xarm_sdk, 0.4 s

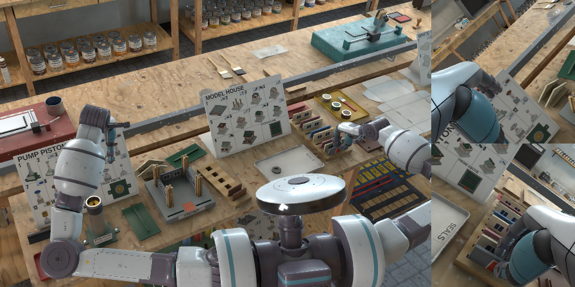R 805 -466 66, 16 5 -99, 94 31 17, 8, tips 21 44 153, 33 72 154, 9 72 154. L 661 541 304, 0 0 -100, -100 0 0, 119, tips 22 14 152, 30 -130 154, 6 -130 154. Camera -663 388 1449, 74 -14 -66, -16 -99 3
right.set_servo_cartesian([804.6, -465.7, 66.0, 170.4, 0.0, 108.3])
right.set_gripper_position(56)
right.move_thumb(21.2, 43.9, 153.3)
right.move_index(33.3, 72.2, 154.4)
right.move_middle(8.6, 72.1, 154.1)
left.set_servo_cartesian([661.1, 540.6, 303.8, 180.0, 0.0, -90.0])
left.set_gripper_position(850)
left.move_thumb(21.5, 13.7, 151.9)
left.move_index(29.9, -129.7, 153.6)
left.move_middle(5.8, -130.2, 154.5)

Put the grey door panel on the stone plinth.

right.set_servo_cartesian([804.0, -465.3, 65.0, 170.4, 0.0, 108.3])
right.set_gripper_position(27)
right.move_thumb(21.2, 47.9, 153.3)
right.move_index(33.3, 69.2, 154.4)
right.move_middle(8.6, 69.1, 154.1)
left.set_servo_cartesian([661.1, 540.6, 303.7, 180.0, 0.0, -90.0])
